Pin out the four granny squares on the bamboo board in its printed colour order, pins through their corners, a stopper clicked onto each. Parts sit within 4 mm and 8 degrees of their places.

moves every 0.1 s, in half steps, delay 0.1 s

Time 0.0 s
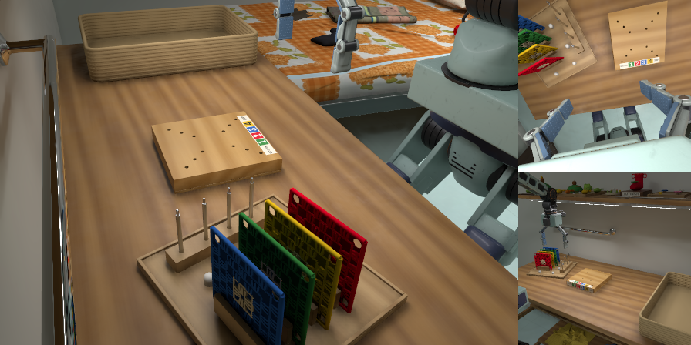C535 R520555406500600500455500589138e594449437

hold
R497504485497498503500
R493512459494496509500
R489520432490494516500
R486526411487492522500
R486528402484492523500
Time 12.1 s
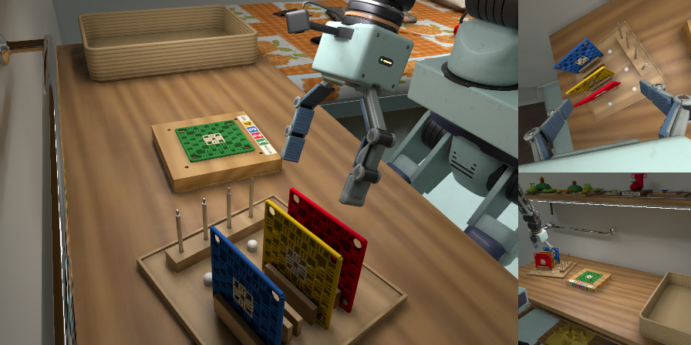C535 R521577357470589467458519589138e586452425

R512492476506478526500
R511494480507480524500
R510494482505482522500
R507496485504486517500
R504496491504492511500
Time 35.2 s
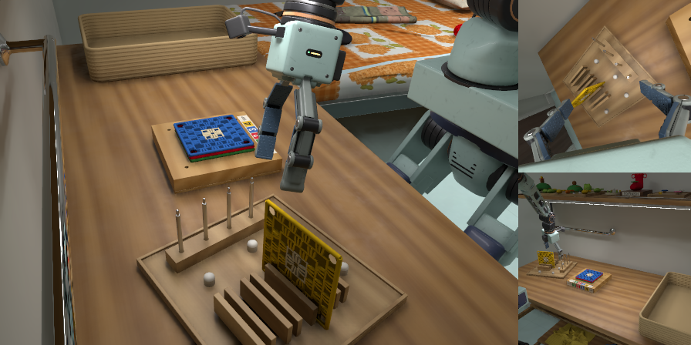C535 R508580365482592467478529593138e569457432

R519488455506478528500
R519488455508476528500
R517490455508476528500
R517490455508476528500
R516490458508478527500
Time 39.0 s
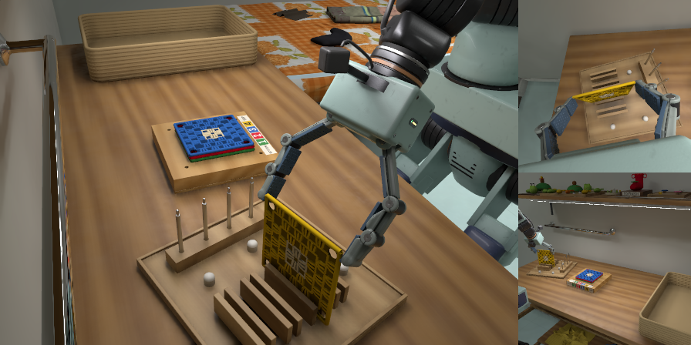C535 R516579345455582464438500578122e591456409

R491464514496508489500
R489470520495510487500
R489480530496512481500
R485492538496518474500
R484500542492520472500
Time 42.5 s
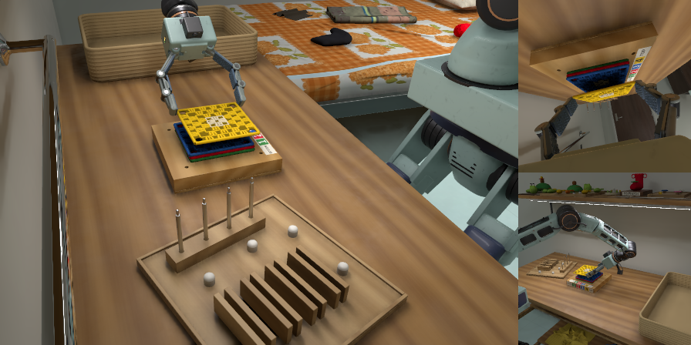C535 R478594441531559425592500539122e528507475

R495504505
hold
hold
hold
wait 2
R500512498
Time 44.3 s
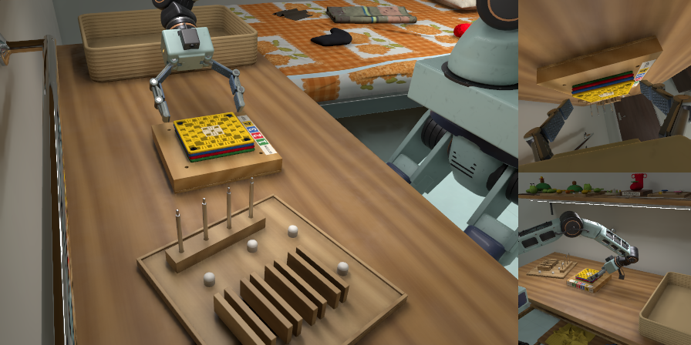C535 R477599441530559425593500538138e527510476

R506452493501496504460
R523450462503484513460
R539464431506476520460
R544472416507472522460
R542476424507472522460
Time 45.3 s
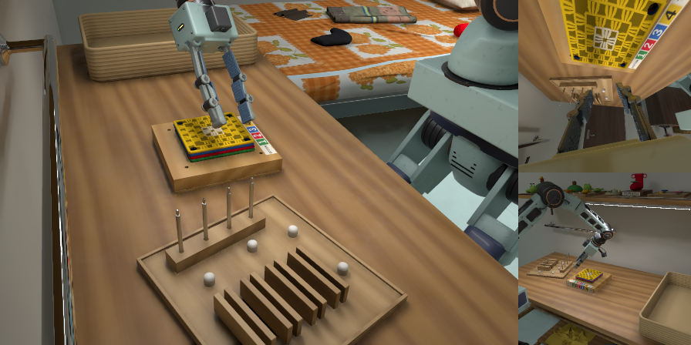C535 R493584412533576445566523572039e541477456

R522490450505472522500
R521490452505470524500
R519492455507472524500
R516492457507472524500
R513494460507472524500
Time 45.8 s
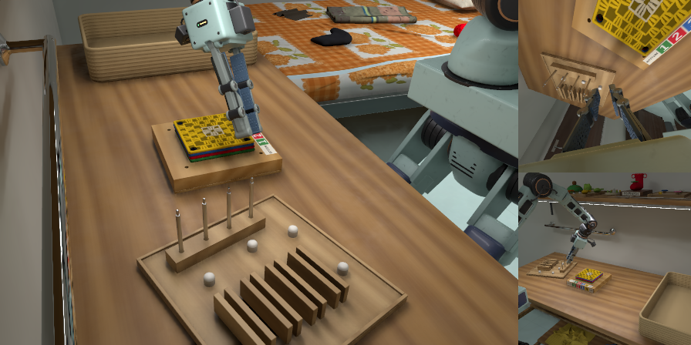C535 R499581399528586458538530588024e549469446

R512496464507472524500e525482481
R511498463505472524500
R507500469505472524500
R507500471507472524500
R504502472507472524500
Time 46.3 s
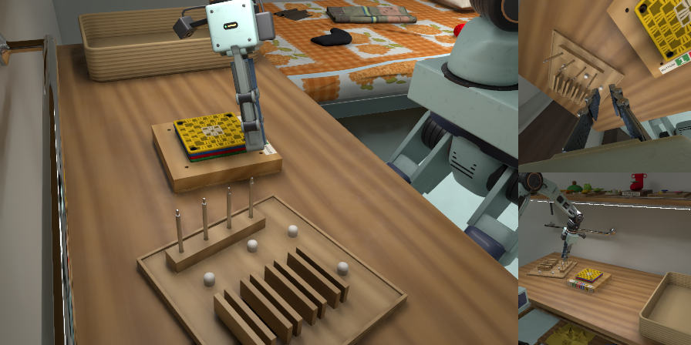C535 R502581390518593469509530595024e554465442

R504504472507472524500
R502504476507472524500
R501504478507472524500
R499504479505472524500
R496506481505472524500
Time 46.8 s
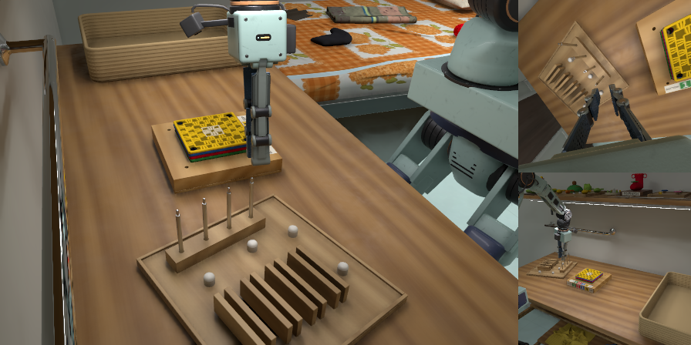C535 R502582383504597478477522595024e560461436

R495508485507472524500
R495508485507472524500
R495508485507472524500
R493510486507474524500
R494508488506478520500
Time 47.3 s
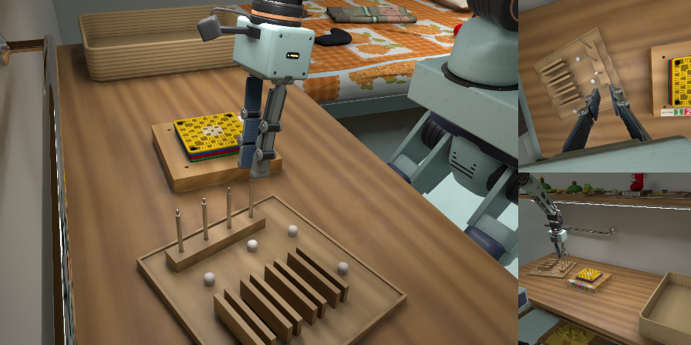C535 R501584378485597482446507584024e564459432

R497506493503484513500
R499502498501492506500
hold
R500500500
R500500500500500500500
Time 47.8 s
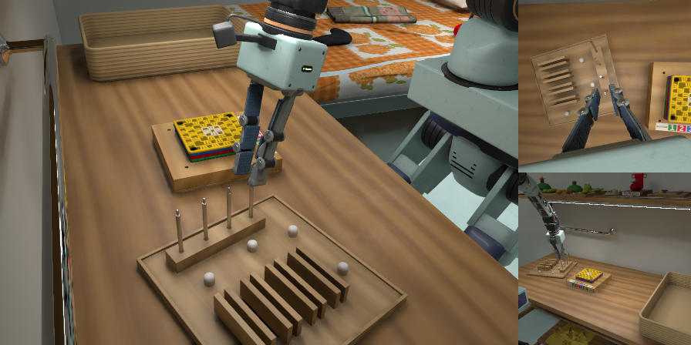C535 R500585377479596482437500578024e565459431

hold
R500500500
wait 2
R502518500502500500500
R502536499
R500542498
R500538500
R500522500500500500500
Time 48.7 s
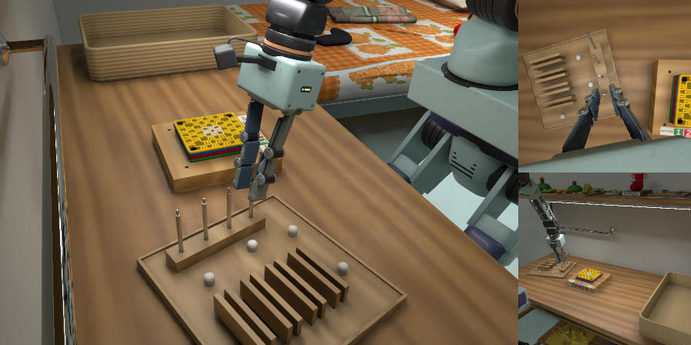C535 R500593377479596483437500578024e561462428

hold
hold
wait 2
R500500500500500500476
hold
hold
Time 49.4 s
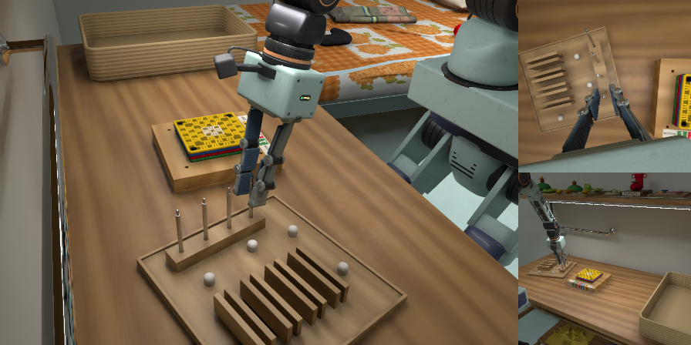C535 R501594377479596483437500578018e561462427

hold
hold
hold
hold
hold
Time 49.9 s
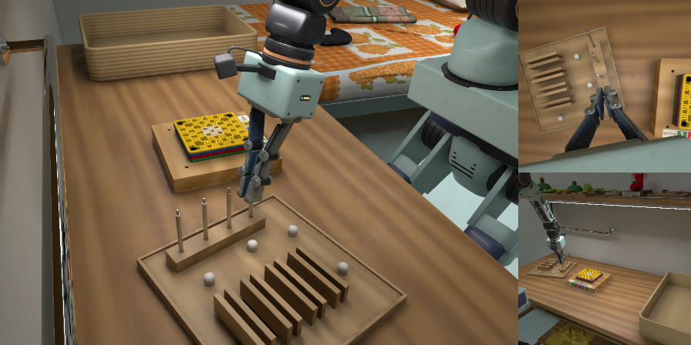C535 R501594377479596483437500578004e561462427

R500494500
R500484500
R500472500
R500466500
R497466505
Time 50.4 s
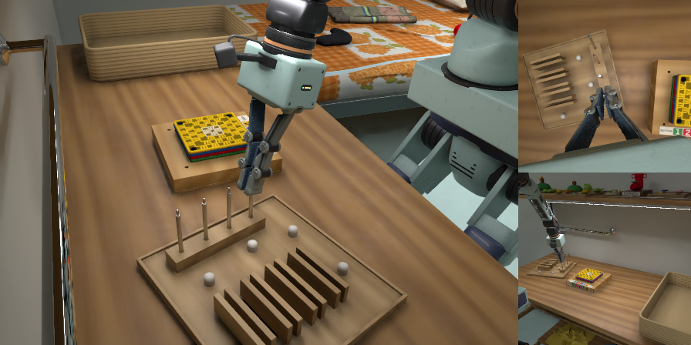C535 R501590377479596483437500578004e563461428

R493464515
R482472535
R465484564
R452494581
R451494587
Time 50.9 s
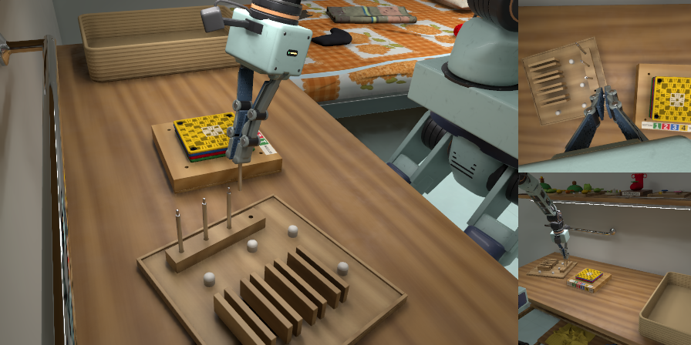C535 R493583389479596483437500578004e565459437

R451492587
R451490589
R453488588
R451488587
R452488585
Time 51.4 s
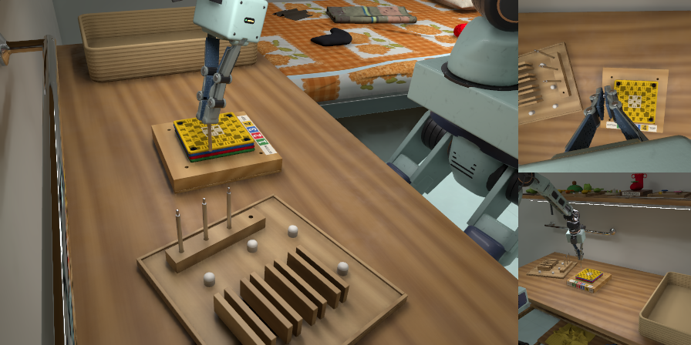C535 R480580413479596483437500578004e562460448

R451486587e485512546
R451486587
R454488584500500502500
R464500566
R478522540
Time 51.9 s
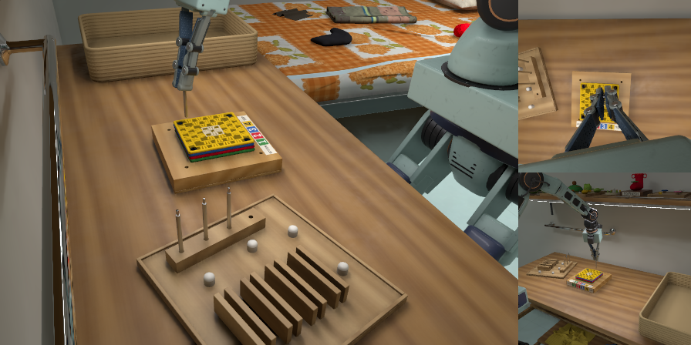C535 R468577435479596482437501578004e557465460

R488530518
hold
hold
hold
hold
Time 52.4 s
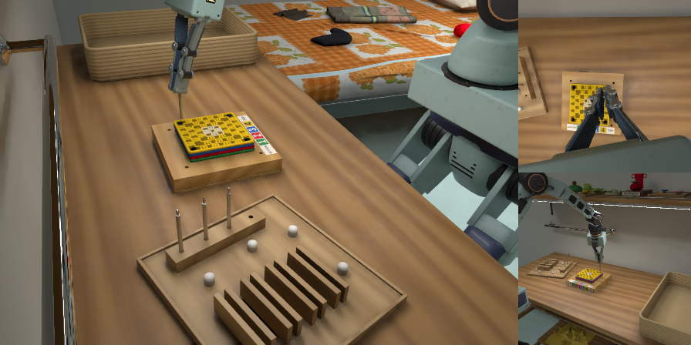C535 R466581437479596483437500578004e555466461

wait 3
R498504500
R496508499
R496518499
R498526500
R500530500
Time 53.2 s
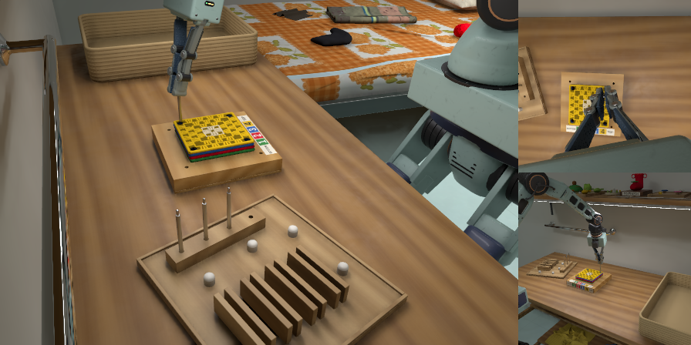C535 R466584437479596483437500578004e553468461

R500524500
R500514500
hold
hold
hold
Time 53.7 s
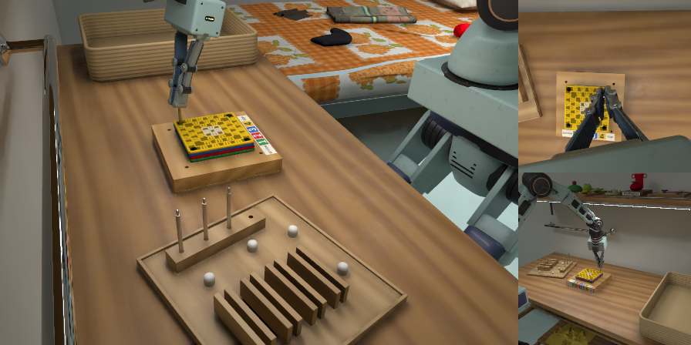C535 R466588437479596483437500578004e551469461

R500502500
R500504500
R500512500
R500518500
R500514500
hold
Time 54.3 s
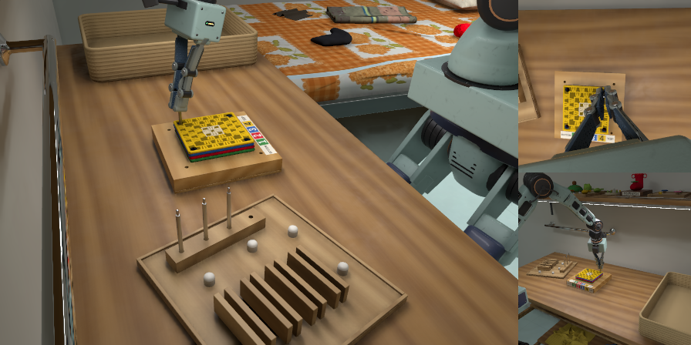C535 R466590437478596483437500578004e550470462

hold
R500516500
R502526500
R502532500500500498500
R502530500
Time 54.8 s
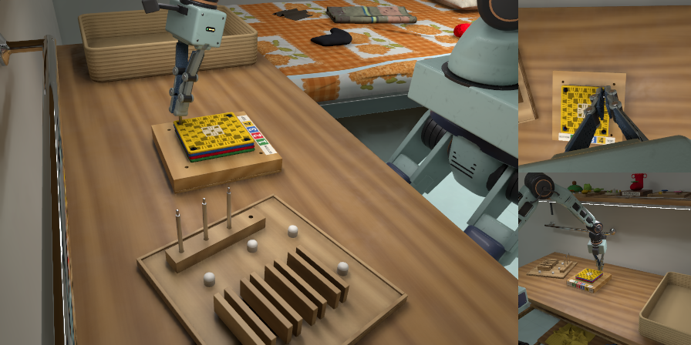C535 R466594437478596483437500578004e548472462

R502522500
hold
R502508500
R500506502498500500518
R500504502
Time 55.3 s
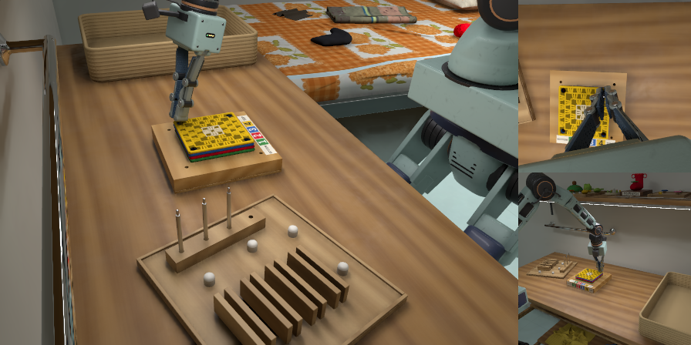C535 R466595437479596482437500578007e548472462

hold
hold
hold
hold
R500472500
R502444499
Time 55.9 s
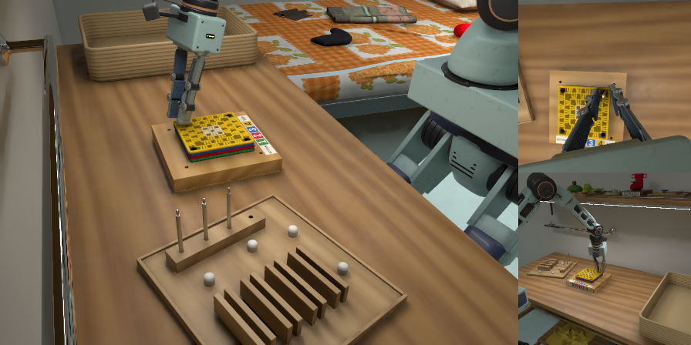C535 R466595437479596482437500578024e548473463

R521428490502500499500
R541428481
R564436463
R577450452500500498500
R578462438503500497500
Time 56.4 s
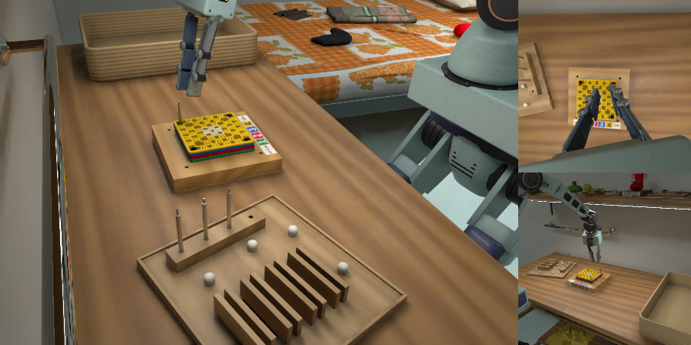C535 R476577432479596483437500578024e565459456

R573470423
R561484412501500496500
R549496403501500494500
R534510397
R522520394501500496500
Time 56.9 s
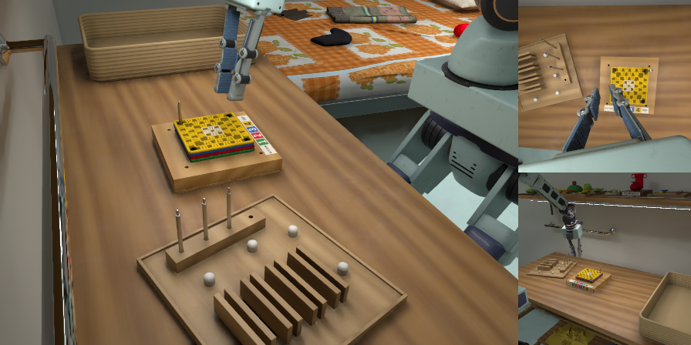C535 R493572409481597485437500578024e573454445

R512528396
R501534398500500498500
R495538398
R489540405500500498500
R487536421e451534462
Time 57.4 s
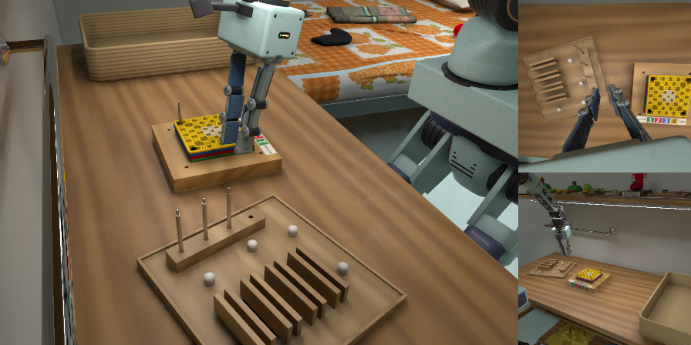C535 R495580380483598487438500578024e561461432

R489528442
R495514470
hold
R500498500
hold
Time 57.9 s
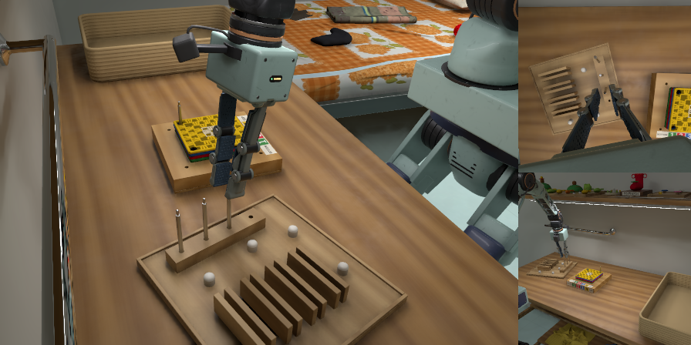C535 R493585370484598487438500578024e556465428

hold
hold
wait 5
R500518500500498498500
R500534500
R499540498
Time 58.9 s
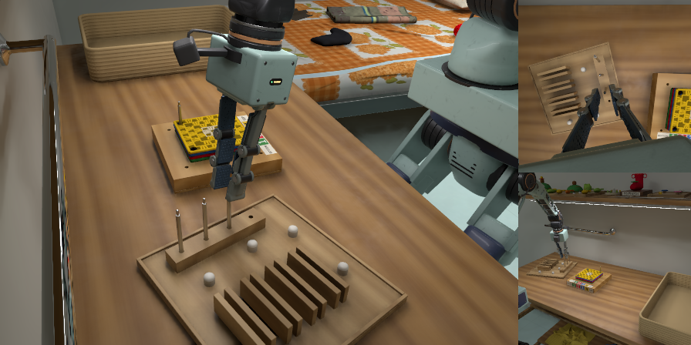C535 R493589370485598487437500578024e554467427

R500536498502500500500
R500522500
hold
hold
hold
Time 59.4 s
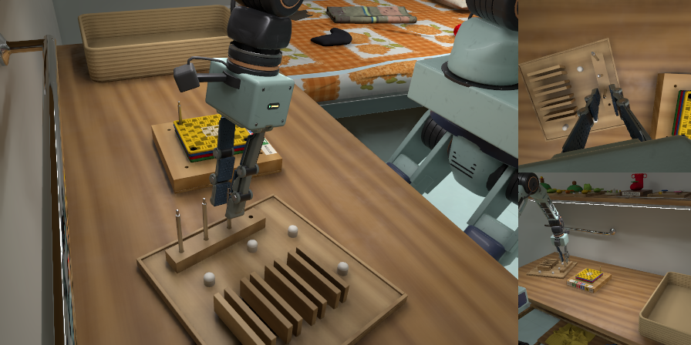C535 R493594370484598488437500577024e552469425

R500500500500500500476
hold
hold
hold
hold
hold
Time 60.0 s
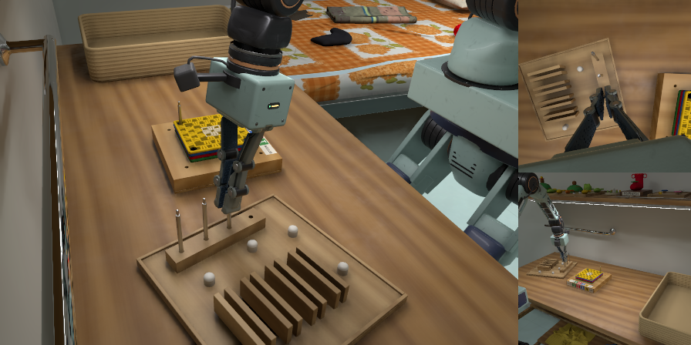C535 R493594370484598488437500577005e552468425

hold
R500490500
R500478500
R500468500
R501466502
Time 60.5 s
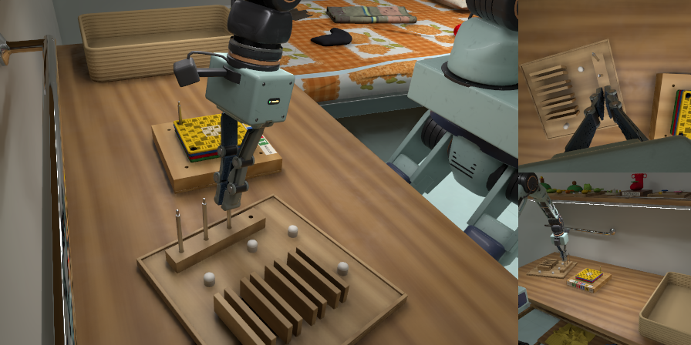C535 R493591370484598488437500577004e553467426

R499466514
R499468533
R498480563
R497492592
R496496606
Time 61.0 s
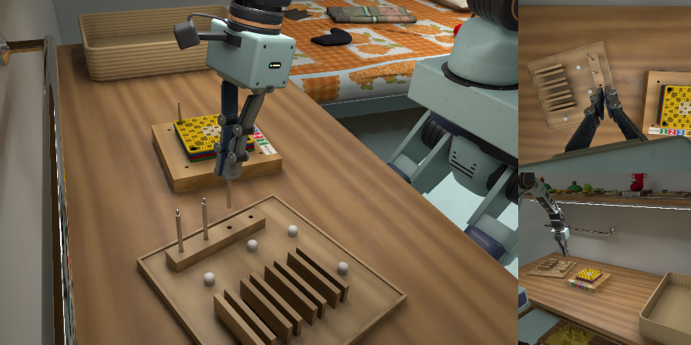C535 R492583380484598488437500577004e559462435

R496494608500500500500
R495490610
R494488607
R496488608
R496488608
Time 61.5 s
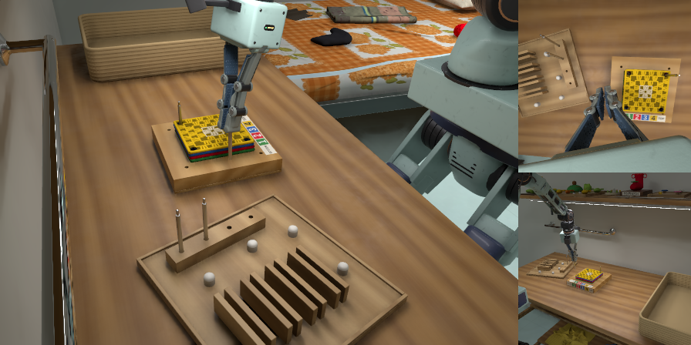C535 R491581407484598487437500578004e565458446

R495488610
R496486608
R497486604
R497490600
R498510569e503506531
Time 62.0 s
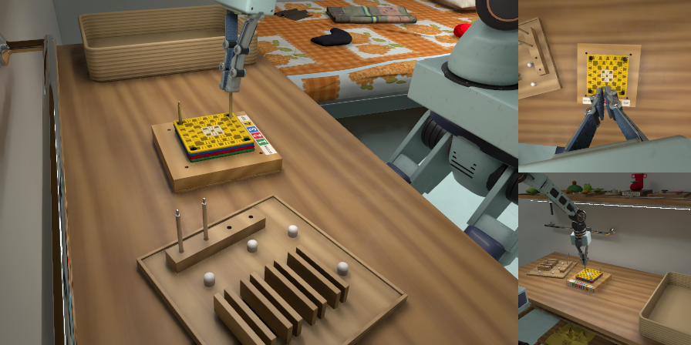C535 R490577439484598487437501578004e571456458

R497528540
R499524514
R500508502500502502500
hold
R500500500500500500500
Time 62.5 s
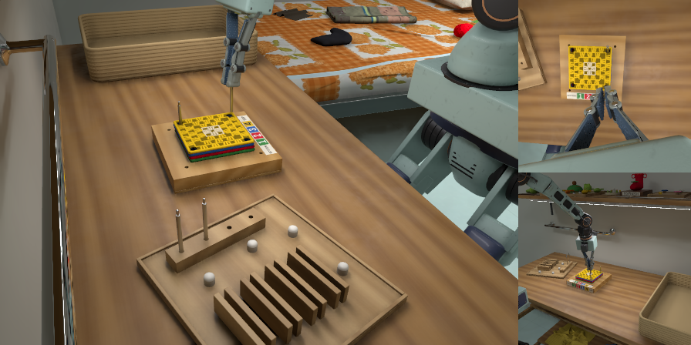C535 R490581447484598487437500578004e570458461

hold
hold
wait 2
R496500499
R492504498
R494514499500498498500
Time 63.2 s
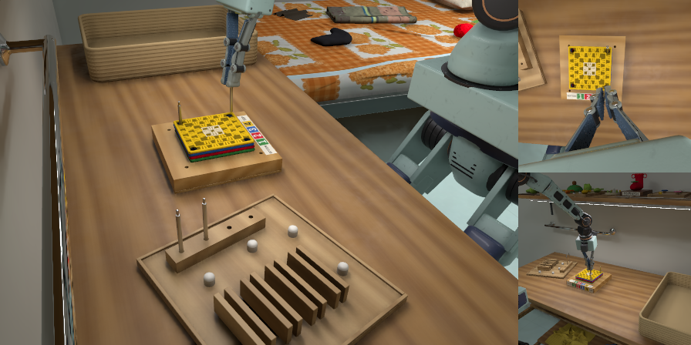C535 R489581447484598487437500578004e569458461

R498524500
R500528500
R500526498
R500514500
R500504500
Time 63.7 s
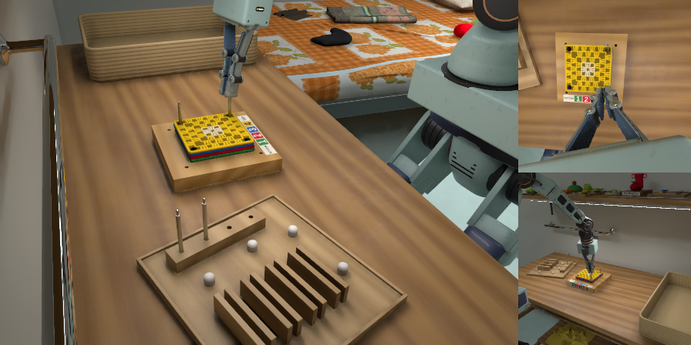C535 R489587446485598487437501577004e565461463

hold
hold
R500502502
R500504502
R500512502
R500518500
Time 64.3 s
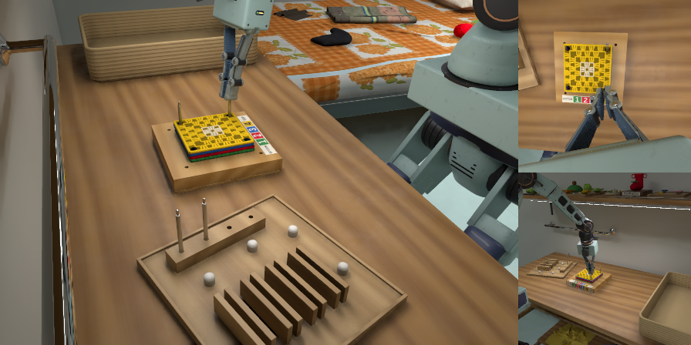C535 R489588447485598487437501577004e564461463

R500514500
hold
hold
R502514500
R502524500
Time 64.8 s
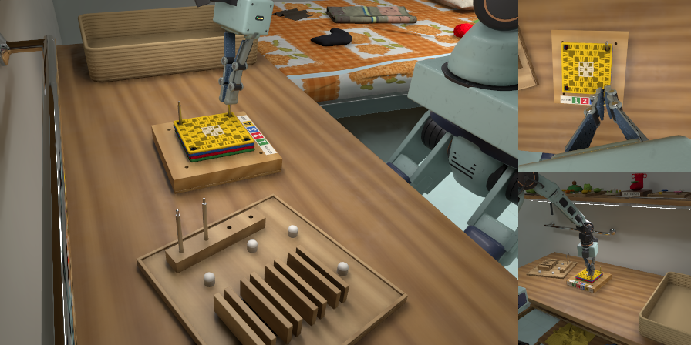C535 R489590447485598487437501577004e563462463

R502528500
R502528500
R502520500
hold
R502506500
